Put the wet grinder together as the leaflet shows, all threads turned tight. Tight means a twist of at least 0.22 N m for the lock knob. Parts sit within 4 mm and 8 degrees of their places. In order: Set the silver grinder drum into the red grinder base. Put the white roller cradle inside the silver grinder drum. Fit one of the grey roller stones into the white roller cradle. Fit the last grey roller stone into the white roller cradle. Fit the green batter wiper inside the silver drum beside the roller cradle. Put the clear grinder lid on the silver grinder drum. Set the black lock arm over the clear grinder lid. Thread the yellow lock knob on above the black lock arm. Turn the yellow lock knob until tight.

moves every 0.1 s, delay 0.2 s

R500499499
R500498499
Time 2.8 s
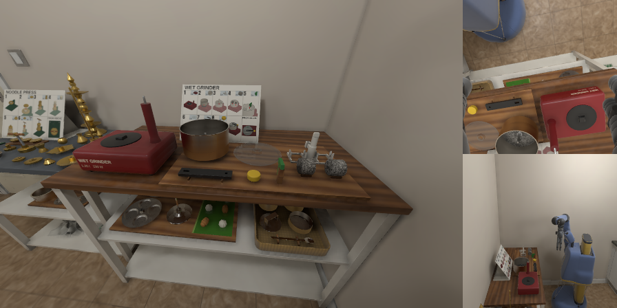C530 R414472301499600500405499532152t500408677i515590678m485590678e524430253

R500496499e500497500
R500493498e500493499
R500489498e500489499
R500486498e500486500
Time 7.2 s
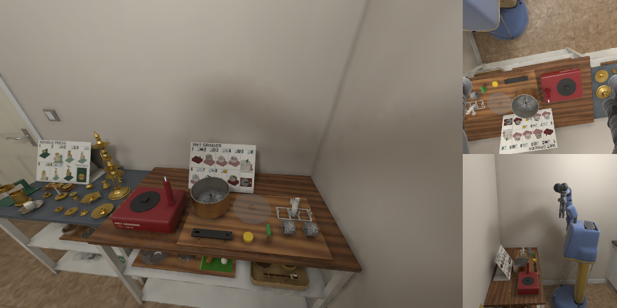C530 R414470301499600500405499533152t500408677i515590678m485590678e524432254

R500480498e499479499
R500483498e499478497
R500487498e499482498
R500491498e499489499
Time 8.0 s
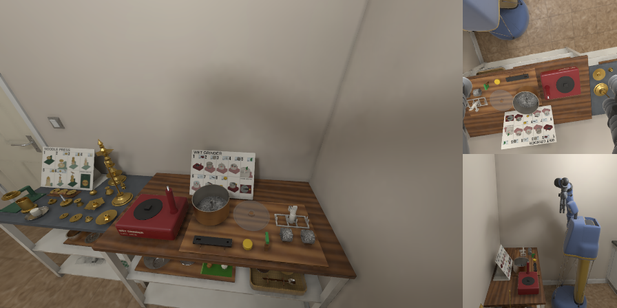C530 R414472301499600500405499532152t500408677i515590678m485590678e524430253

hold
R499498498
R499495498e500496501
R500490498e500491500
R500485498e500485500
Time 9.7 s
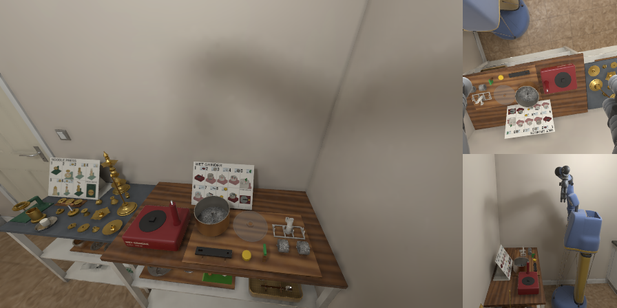C530 R414470301499600500405499533152t500408677i515590678m485590678e524431254

R500478498e500479501
R500477499e500479501
R500478499e500479501
R500479498e500479500
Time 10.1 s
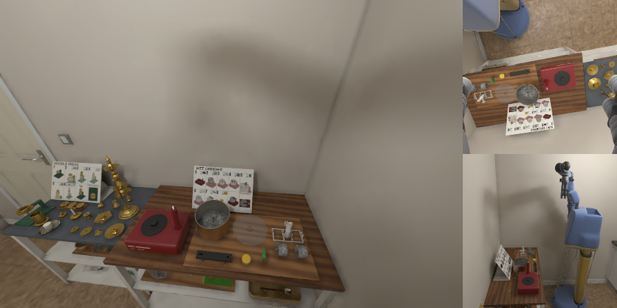C530 R414470301499600500405499533152t500408677i515590678m485590678e524432254

R500479498e500479500
R500478498e500479500
R500478498e500479501
R500479498e500479500
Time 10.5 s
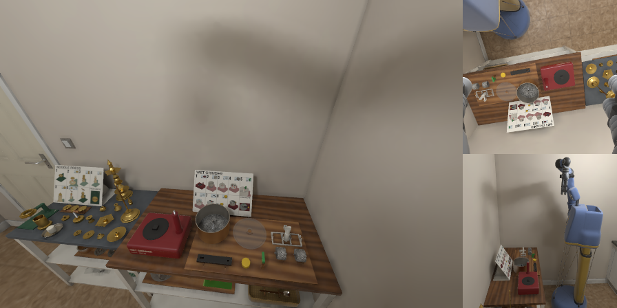C530 R414470301499600500405499533152t500408677i515590678m485590678e524431254

R500482498e499479498
R499487498e498481497
hold
hold
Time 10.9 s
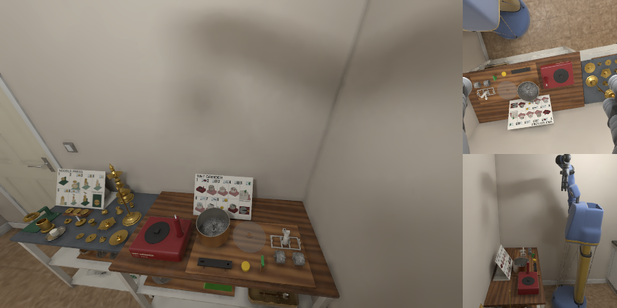C530 R414471301499600500405499533152t500408677i515590678m485590678e524431253

R500499498
hold
hold
hold
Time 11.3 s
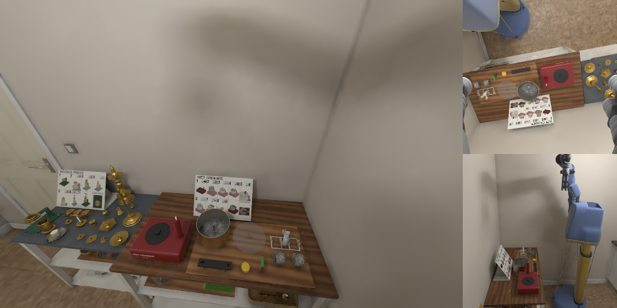C530 R414472301499600500405499532152t500408677i515590678m485590678e524430253

B499502500
B497508502
B494516503
B492524505
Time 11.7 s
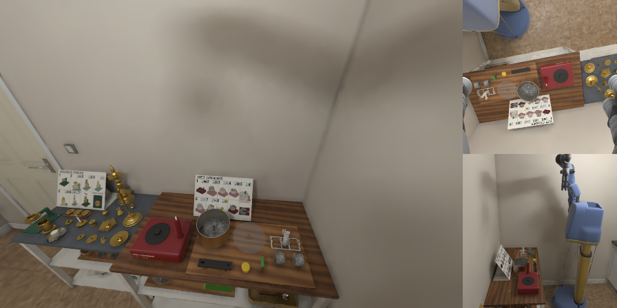C530 R414472301499600500405499533152t500408677i515590678m485590678e523430253

B489532506
B486539508
B484545509
B482550510
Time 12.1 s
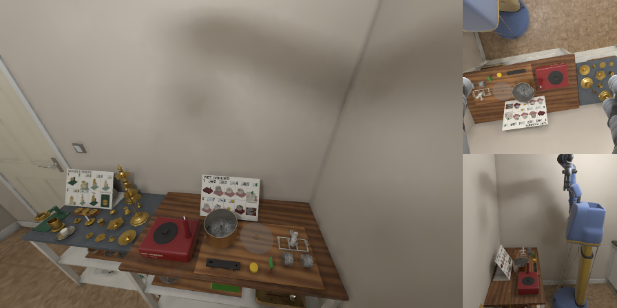C530 R413472301499600500405499533152t500408677i515590678m485590678e524430253

B480555511
B479558511
B478561512
B477563513
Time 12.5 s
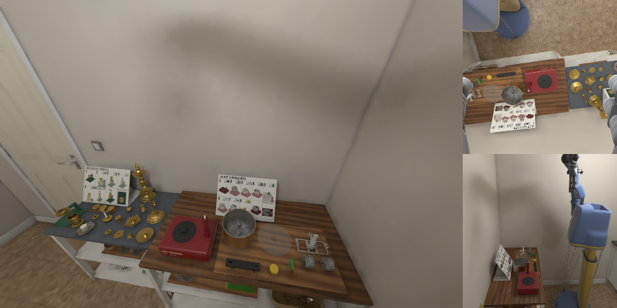C530 R414472301499600500405499533152t500408677i515590678m485590678e526430252

B477565513
B477565513
B477563512
B478561512
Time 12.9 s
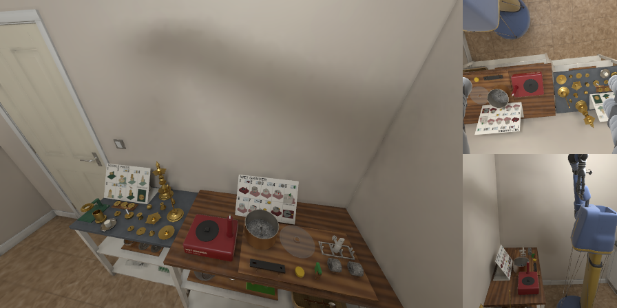C530 R414472301499600500405499533152t500408677i515590678m485590678e523430252

B479558512
B480554511
B482548509
B485543508
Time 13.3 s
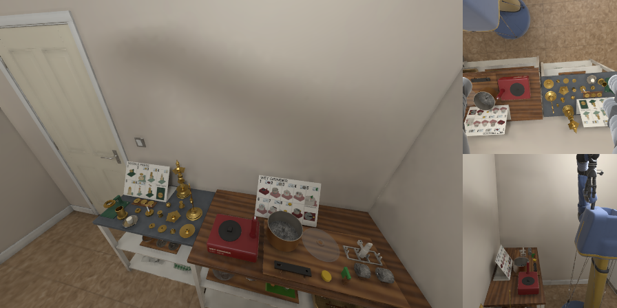C530 R414472301499600500405499533152t500408677i515590678m485590678e524430252

B487537508
B489530506
B492522504
B495514503
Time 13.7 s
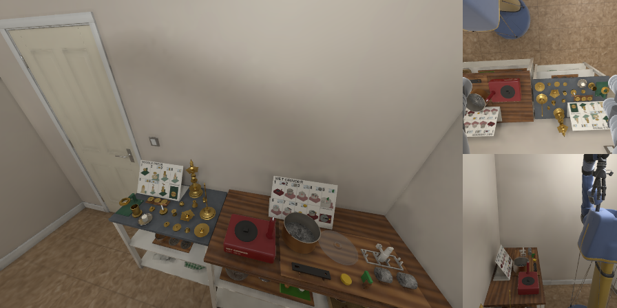C530 R415472301499600500405499533152t500408677i515590678m485590678e527430252

hold
hold
hold
hold
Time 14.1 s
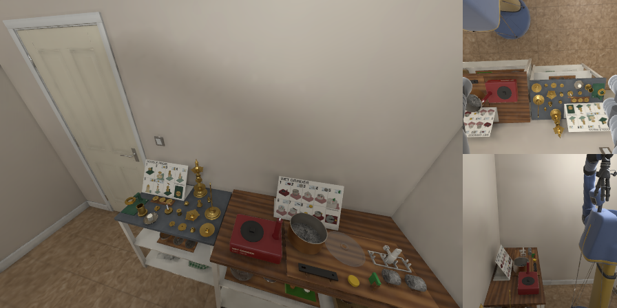C530 R415472301500600500405500533152t500408677i515590678m485590678e526430252

hold
R496500498
hold
hold
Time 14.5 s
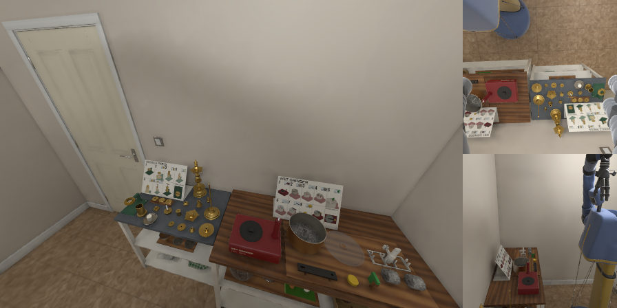C530 R414472301499600500405499533152t500408677i515590678m485590678e523430253

hold
hold
R506499508499504502500t500507500i500493500m500493500
R510500518497508504500t500512500i500488500m500488500
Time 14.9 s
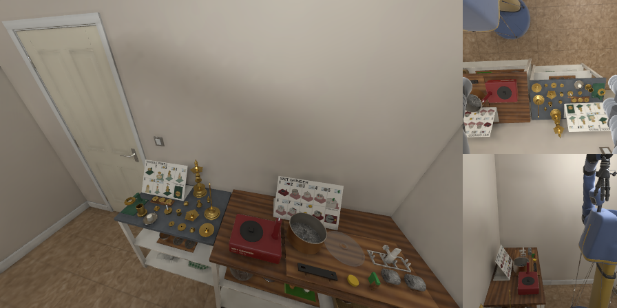C530 R414472301499600500405499533152t500408677i515590678m485590678e524430253

R516503530495511506500t500511500i500489500m500489500
R520506538494514507500t500509499i500490499m500490499
R525510544493517508500t500507499i500489499m500489499
R528513546492519509500t500506500i500489500m500489500
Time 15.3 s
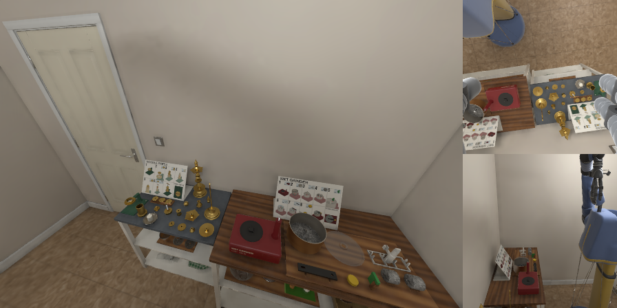C530 R419473311493600495410496544135t500420677i515578679m485578679e528431257

R530517544492520509500t500506500i500488500m500488500
R530520543492520509500t500507500i500487500m500487500
R530523540492520509500t500508500i500488500m500488500
R531526540492520508500t500508500i500488500m500488500e529501507
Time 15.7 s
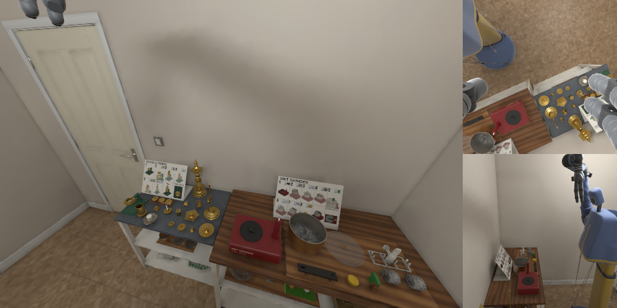C530 R428478328480597488424493565117t500427677i515566678m485566678e538431264

R532528539492520508500t500509500i500488500m500488500e529501507
R532530537492520508500t500509500i500488500m500488500
R532531535492520508500t500510500i500488500m500488500
R532533533492520507500t500510500i500488500m500488500e536505510
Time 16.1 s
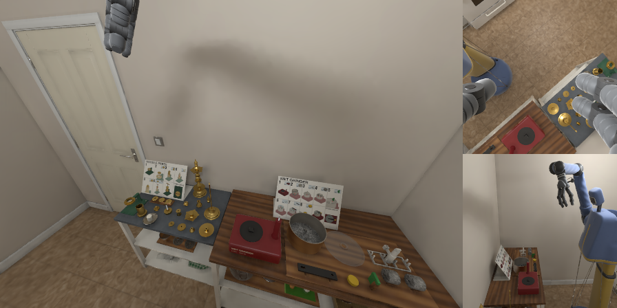C530 R440489345464592483446495584092t500437677i515551678m485551678e550432268

R532535531492520507500t500510500i500488500m500488500e546509514
R533536529492520507500t500511500i500488500m500488500e553513517
R533537528492520507500t500512500i500488500m500488500e555517519
R533538526491520506500t500512500i500489500m500489500e550518518
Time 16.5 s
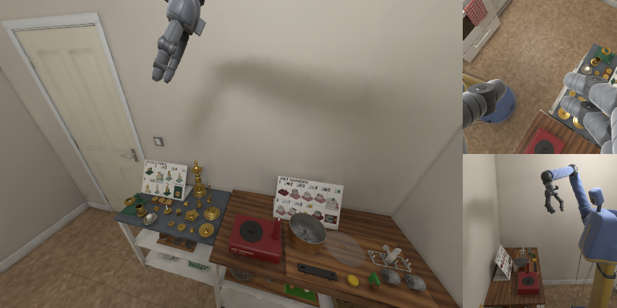C530 R455505362448584484476504597062t500450677i515535678m485535678e565434273

R532540524491521506500t500512500i500495500m500495500e550521517
R531540523491521506500t500512500i500496500m500496500e547522515
R531540521491520506500t500512500e544522514
R531541519491520506500t500503499i500495499m500495499e547527515
